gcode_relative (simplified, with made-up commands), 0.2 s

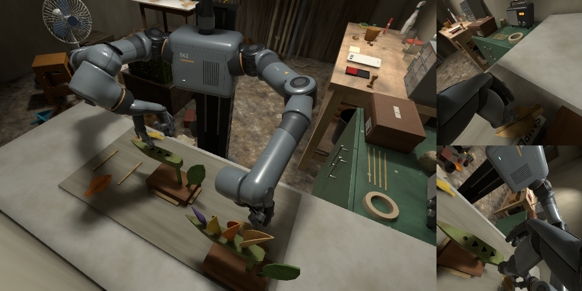R 534 20 250, 18 36 -91, -92 39 -3, 46, tips 17 16 124, 26 78 125, 6 78 124, -13 40 67. L 610 364 61, 28 12 -95, 80 -57 17, 20, tips 17 -29 124, 25 -65 125, 6 -65 124, -13 -40 66. Base. Camera 935 305 691, -68 -18 -71, -29 96 4

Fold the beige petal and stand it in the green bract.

T2 G91 G1 X3.0 Y-0.3 Z-16.3 A-0.5 B0.0 C-0.4 S20.1
